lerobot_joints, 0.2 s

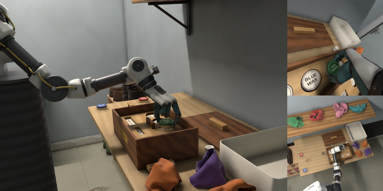R joints 33 16 68 -13 -75 48, 578 -444 96, 1 1 -100, 60 -80 0, 49, tips 15 14 124, 24 77 126, 6 78 125, -10 42 56, -22 41 51. Torso joints 378. Base. Camera 179 -1340 476, 32 91 -27, 94 -35 -6
{"j1.pos": 33.4, "j2.pos": 16.3, "j3.pos": 67.9, "j4.pos": -12.8, "j5.pos": -74.7, "j6.pos": 48.2, "grip.pos": 51, "thumb_x.pos": 15.3, "thumb_y.pos": 13.6, "thumb_z.pos": 124.4, "index_x.pos": 23.7, "index_y.pos": 77.3, "index_z.pos": 125.6, "middle_x.pos": 6.2, "middle_y.pos": 77.7, "middle_z.pos": 125.1, "ring_x.pos": -10.4, "ring_y.pos": 42.1, "ring_z.pos": 56.3, "little_x.pos": -21.9, "little_y.pos": 41.5, "little_z.pos": 50.9, "t1.pos": 378.3, "forward.pos": 0.0, "left.pos": 0.0, "turn_left.pos": 0.0}

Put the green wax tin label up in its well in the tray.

{"j1.pos": 33.2, "j2.pos": 16.1, "j3.pos": 67.1, "j4.pos": -13.0, "j5.pos": -73.7, "j6.pos": 48.5, "grip.pos": 35, "thumb_x.pos": 16.1, "thumb_y.pos": 28.4, "thumb_z.pos": 122.5, "index_x.pos": 22.8, "index_y.pos": 69.2, "index_z.pos": 124.6, "middle_x.pos": 6.2, "middle_y.pos": 69.5, "middle_z.pos": 123.1, "ring_x.pos": -10.6, "ring_y.pos": 42.3, "ring_z.pos": 56.0, "little_x.pos": -21.5, "little_y.pos": 41.5, "little_z.pos": 50.9, "t1.pos": 378.3, "forward.pos": 0.0, "left.pos": 0.0, "turn_left.pos": 0.0}
